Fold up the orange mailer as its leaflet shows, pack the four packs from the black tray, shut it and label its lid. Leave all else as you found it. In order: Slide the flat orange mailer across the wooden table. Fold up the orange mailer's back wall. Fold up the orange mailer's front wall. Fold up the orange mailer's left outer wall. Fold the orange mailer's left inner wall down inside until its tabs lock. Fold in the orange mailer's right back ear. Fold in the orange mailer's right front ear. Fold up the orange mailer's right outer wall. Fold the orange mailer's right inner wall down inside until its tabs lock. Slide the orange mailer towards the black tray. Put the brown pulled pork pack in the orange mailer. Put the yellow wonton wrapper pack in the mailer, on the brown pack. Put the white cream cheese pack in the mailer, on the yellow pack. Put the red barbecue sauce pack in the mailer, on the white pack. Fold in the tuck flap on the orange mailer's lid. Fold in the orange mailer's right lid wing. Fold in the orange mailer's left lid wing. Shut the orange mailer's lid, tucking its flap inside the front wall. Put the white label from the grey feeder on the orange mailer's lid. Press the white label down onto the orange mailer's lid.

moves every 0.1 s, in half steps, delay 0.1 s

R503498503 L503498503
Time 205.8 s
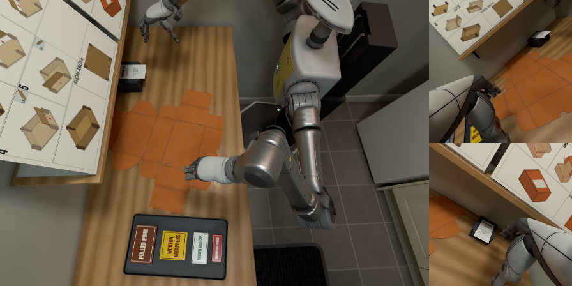C570 R453653408500600500401500513104t509490633i525612635m507613635r489613631e525608480 L501657278500600500599500487104t509510633i525388635m507387635r489387631e584667248

R503496503 L503494503
R503490503e497494497 L501488501e500490500
R501480501e497484497 L503480500e500482500
R503470503e497474497 L504470501e500472500
R504464501e497466497 L503462503e500464500
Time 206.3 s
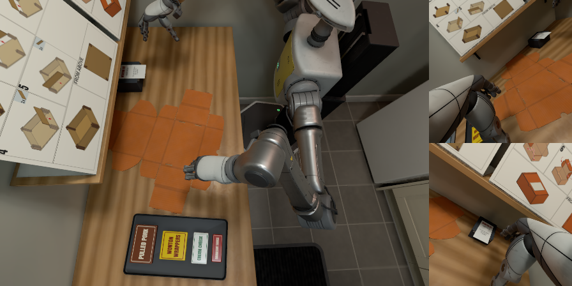C570 R453650408500600500401500513104t509490633i525612635m507613635r489613631e525604480 L501653278500600500599500487104t509510633i525388635m507387635r489387631e584663248

R504454501e499460496 L503454503e500456500
R501448501e499458493 L503448503e497452500
R501446501e499458493 L501446501e497450500
R503450503e499458496 L501448501e497452500
R503454503e497460497 L504454501e500456500
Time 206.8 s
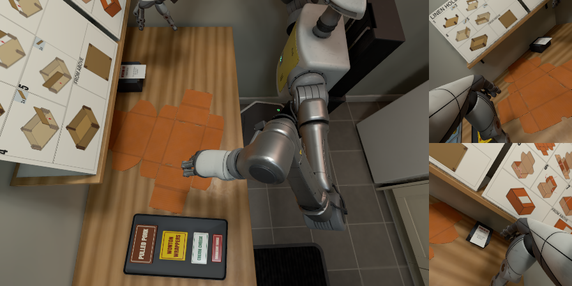C570 R453637408500600500401500513104t509490633i525612635m507613635r489613631e526593479 L501641278500600500599500487104t509510633i525388635m507387635r489387631e583651248

R503456503e497460497 L504456501e500456500
R504456501e496460496 L503454503e500456500
R504454501e497460497 L503454503e500454500
R503456503e496460496 L503456503e500456500
R501456501e497458494 L503454503e500456500
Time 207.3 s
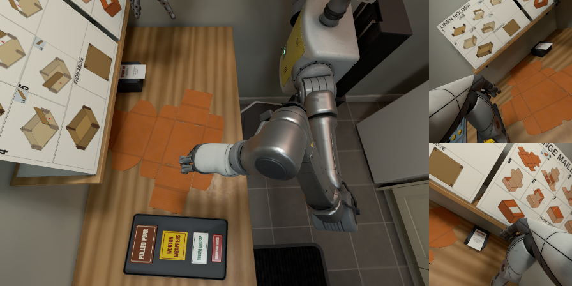C570 R453626409500600500401500513104t509490633i525612635m507613635r489613631e526581479 L501629278500600500599500487104t509510633i525388635m507387635r489387631e583640248

R501458501e496458496 L501456501e500458500
R504454501e497458497 L503454500e500456500
R504452501e497458497 L504452501e500454500
R503452503e499458496 L503450503e500452500
R503456503e499460496 L503454503e500456500
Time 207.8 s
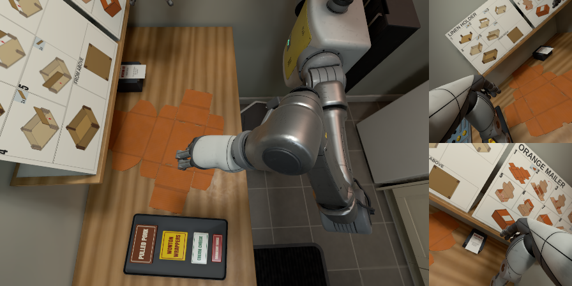C570 R453614408500600500401500513104t509490633i525612635m507613635r489613631e526570479 L501617278500600500599500487104t509510633i525388635m507387635r489387631e583628248

R503458503e497462497 L503458503e500460500
R503458503e496462496 L503458503e500458500
R503456503e496460496 L504456501e500456500
R504454501e497458494 L504452501e500454500
R504454501e497458494 L503454503e500456500
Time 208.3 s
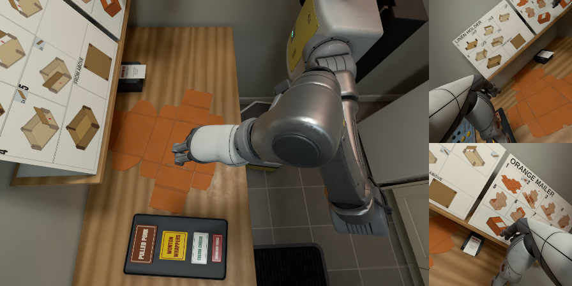C570 R453603408500600500401500513104t509490633i525612635m507613635r489613631e526558479 L501606278500600500599500487104t509510633i525388635m507387635r489387631e583617248

R504456501e496460496 L503456503e500456500
R503454503e496460496 L503454503e500456500
R503454503e496460496 L503454503e500456500
R503454503e497458494 L504454501e500456500
R503458503e496460496 L504456501e500458500
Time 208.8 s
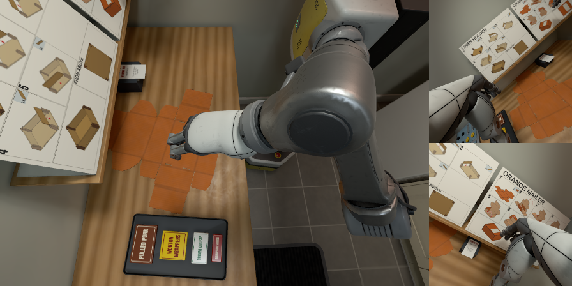C570 R453591408500600500401500513104t509490633i525612635m507613635r489613631e526547479 L501595278500600500599500487104t509510633i525388635m507387635r489387631e583605248

R503464503e494462497 L504462501e503462500
R503474503e494470497 L503472503e503470500
R503482503e496482496 L501482501e501480499
hold
L503496503
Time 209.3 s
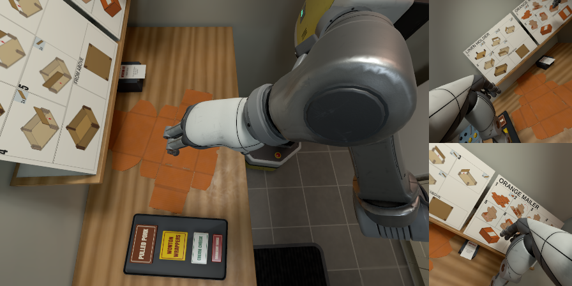C570 R453586408500600500401500513104t509490633i525612635m507613635r489613631e525540480 L501589278500600500599500487104t509510633i525388635m507387635r489387631e584599248

hold
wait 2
B499502501
B494508503
B488517506
B482527509
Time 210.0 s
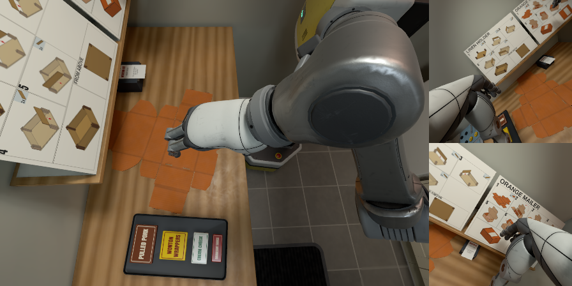C570 R454586405501600500401501512104t509490633i525612635m507613635r489613631e527540475 L503589275501600500599499487104t509510633i525388635m507387635r489387631e587599244

B476535512
B470542515
B466548517
B463553519
B461555520
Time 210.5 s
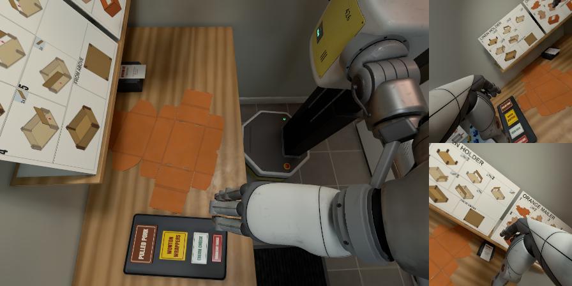C570 R468585370500600500400500507104t509490633i525612635m507613635r489613631e536540445 L524589243500600500600500493104t509510633i525388635m507387635r489387631e609599219

B460556520
B461556520
B462554519
B465549518
B469545516
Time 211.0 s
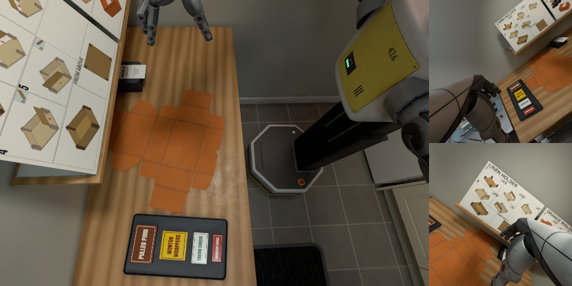C570 R488585328500600500400500500104t509490633i525612635m507613635r489613631e549540410 L553589206500600501600500500104t509510633i525388635m507387635r489387631e638599188

B474538514
B479530511
B485522508
B491513504
hold
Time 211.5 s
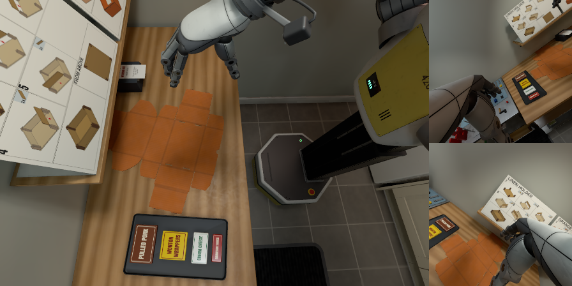C570 R498585308500600500400500496104t509490633i525612635m507613635r489613631e557540392 L568589188500600501600500504104t509510633i525388635m507387635r489387631e654598173

hold
hold
hold
hold
hold
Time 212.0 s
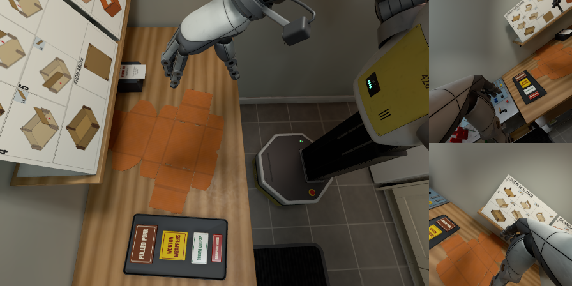C570 R498586309500600500400500496104t509490633i525612635m507613635r489613631e557540391 L567589189500600500600500504104t509510633i525388635m507387635r489387631e654599173

hold
hold
hold
hold
hold
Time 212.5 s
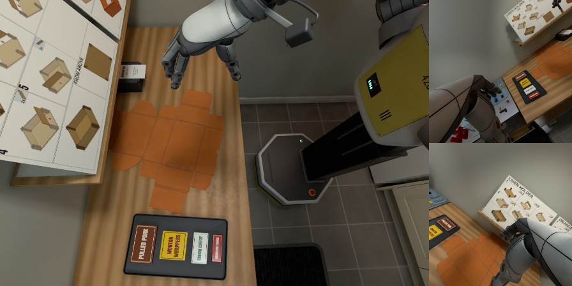C570 R498586309500600500400500496104t509490633i525612635m507613635r489613631e557540392 L567589189500600500600500504104t509510633i525388635m507387635r489387631e654599173

L503500497501500501500
L496506493504496501500
L488514487511492503500e493520498
L478524477520490503500e487534498
L467536468524486505500e480542500
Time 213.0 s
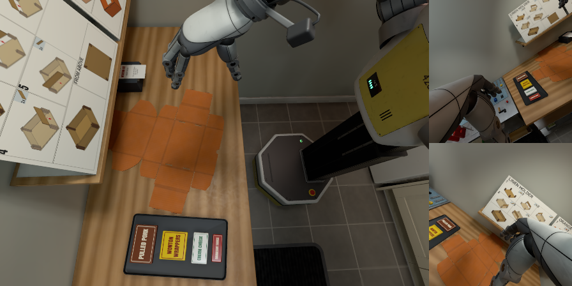C570 R498585309500600500400500496104t509490633i525612635m507613635r489613631e557540392 L564592186498600509600501508104t509510633i525388635m507387635r489387631e653603173

L454550464530482505500e476556501
L443564464535480505500e466564502
L429582466538480505500e456576506
L411596474541480502500e442582512
L394610488542480501500e426584518
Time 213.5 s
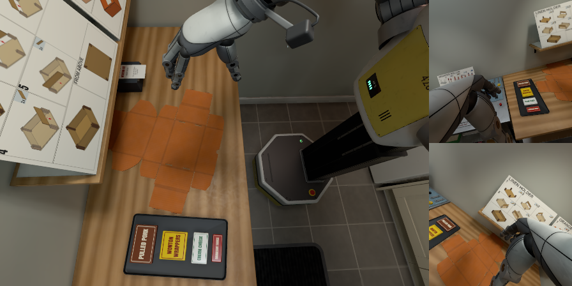C570 R498585309500600500400500496104t509490633i525612635m507613635r489613631e557540391 L547610177492592540597497525104t509510633i525388635m507387635r489387631e643620174

L377626510542480498500e412588527
L361632537541482494500e397584538
L347636566536486491500e384576547
L340634599530490488500e374562557
L339626630524492488500e370552567
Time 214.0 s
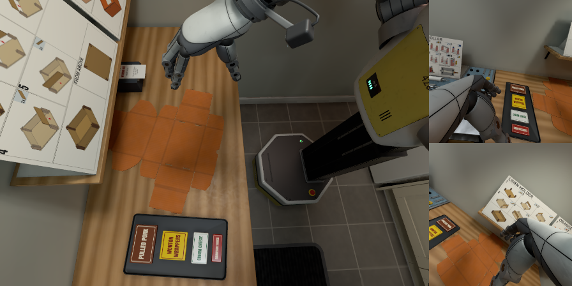C570 R498586309500600500400500496104t509490633i525612635m507613635r489613631e557540392 L509645189493573568592478533104t509510633i525388635m507387635r489387631e615639184

L341614655517496486500e365540579
L349600675509500486500e364524589
L365580685500502489500e368506594
L380562690492504491500e378492598
L396546686486504494500e386482601
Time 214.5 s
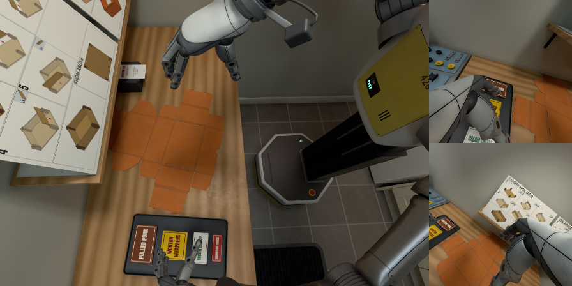C570 R498586309500600500400500496104t509490633i525612635m507613635r489613631e558540392 L472670233504567574588463529104t509510633i525388635m507387635r489387631e581643207

L410528675482506498500e398472601
L426514660480506502500e412466596
L439504639477506505500e425462589
L451496619479506507500e438460582
L461490598480504508500e450466573
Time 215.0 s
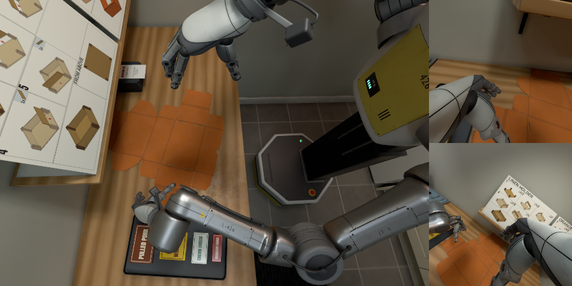C570 R498586309500600500400500496104t509490633i525612635m507613635r489613631e558540391 L452675272509579561590468528104t509510633i525388635m507387635r489387631e559634229

L472488577483504508500e463472563
L481488555487502507500e472478549
L488490534491502505500e485484534
L495494518e491492522
hold
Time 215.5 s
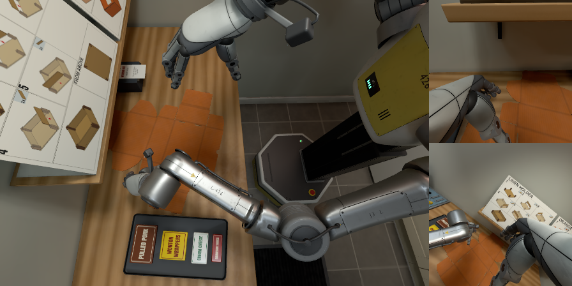C570 R498585309500600500400500496104t509490633i525612635m507613635r489613631e558540391 L447673284507585553592475529104t509510633i525388635m507387635r489387631e554629239

hold
hold
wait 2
L506496503
L507494502
hold
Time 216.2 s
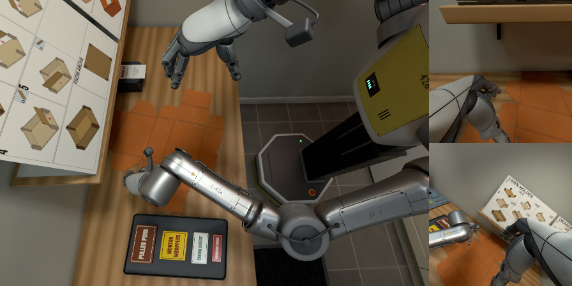C570 R498586309500600500400500496104t509490633i525612635m507613635r489613631e558540391 L447673284506585553592475529104t509510633i525388635m507387635r489387631e554629238

L504496501
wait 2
R504500501
R507504493494500497500
R515514475482500490500
R525526451465500481500e476536504
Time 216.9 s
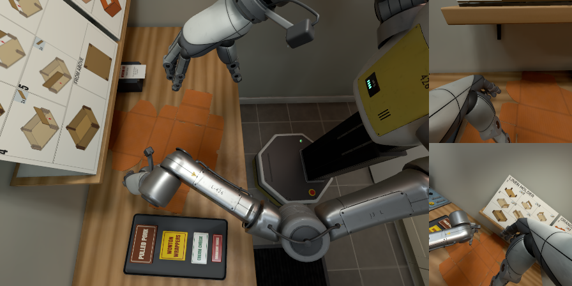C570 R499587306503600495400503496104t509490633i525612635m507613635r489613631e556541392 L447673284506585553592475529104t509510633i525388635m507387635r489387631e554629238

R535530430450502471500e470548509
R544526413434508461500e463564513
R553512402420514446500e457582519
R553488402408522433500e456596523
R540458412398530417500e457612530
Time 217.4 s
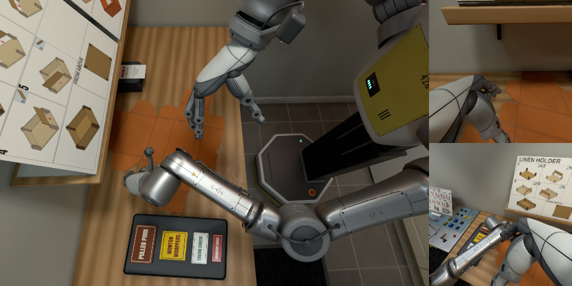C570 R512590281535570438409540493104t509490633i525612635m506613635r489613631e548557395 L447673284506585553592475529104t509510633i525388635m507387635r489387631e554629238

R514428434393540400500e461626535
R474406470389548385500e467638538
R426400516388554369500e475648541
R373418567390556356500e485660545
R331462615393556348500e498666541
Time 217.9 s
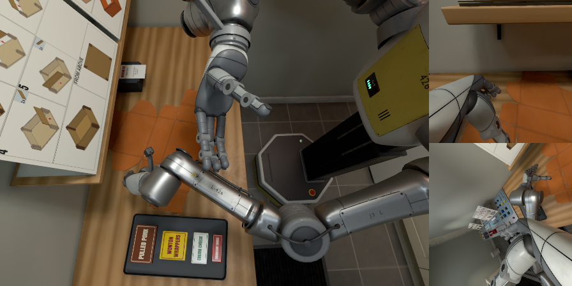C570 R499564275508455411474585454104t509490633i525612635m506613635r489613631e541589406 L447673284506585553592475529104t509510633i525388635m507387635r489387631e554629238

R306522656394558341500e511666540
R303594684398556340500e523662539
R319658699401554342500e536654537
R357712698405552347500e546648533
R407744681412550357500e552634528
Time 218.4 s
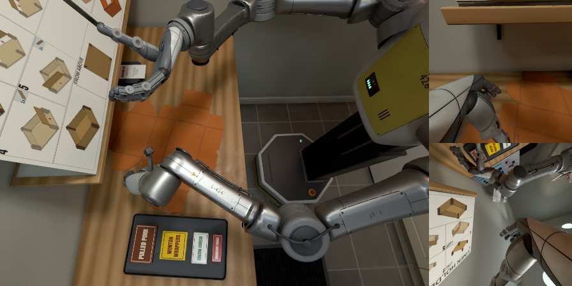C570 R447592324405476481517509402104t509490633i525612635m506613635r489613631e548626418 L447673284506585553592475529104t509510633i525388635m507387635r489387631e554629238

R456758656422548367500e556618524
R497750633430546378500
R529726605440542394500
R549692580452536410500
R555654558462530426500e539554509
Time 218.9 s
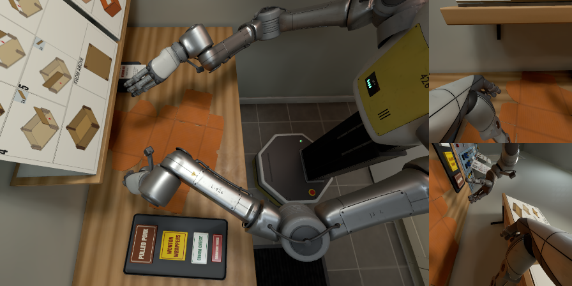C570 R447658357428569501460460417104t509490633i525612635m506613635r489613631e563650426 L447673284506585553592475529104t509510633i525388635m507387635r489387631e554629238

R552614542473522443500e531540503
R539574523482514461500
R522536512491508479500
hold
hold
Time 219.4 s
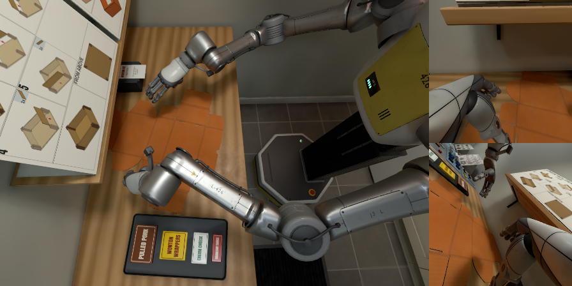C570 R455676363452588496439464429104t509490633i525612635m506613635r489613631e568657427 L447673284506585553592475529104t509510633i525388635m507387635r489387631e554629238

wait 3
R504496499
hold
R504496499
hold
hold
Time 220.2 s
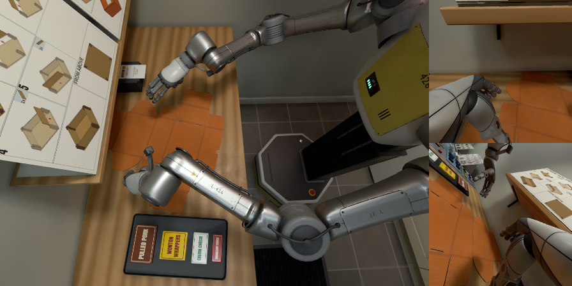C570 R456676363452588496439464429104t509490633i525612635m506613635r489613631e568656427 L447673284507585553592475529104t509510633i525388635m507387635r489387631e554629238

Rt500501500i500499500m500499500r500499500 L504500501t500499500i500501500m500501500r500501500
R503500500t501504501i500496501m500495500r500495500 L504502501t501496501i500504501m500505500r500505500
R503502500t501506500i500494500 L504506501t501494500i500506500r500505500
R503502500t501506500i500495500m500495500r500495500 L503510500t501494500i500506500m500505500r500505500
R503504500t501504500i500496500m500495500r500495500 L504514501t501496500i500504500m500505500r500505500
R503506500500502500500t500503500m500498500r500493500 L504518501t500497500m500502500r500506500
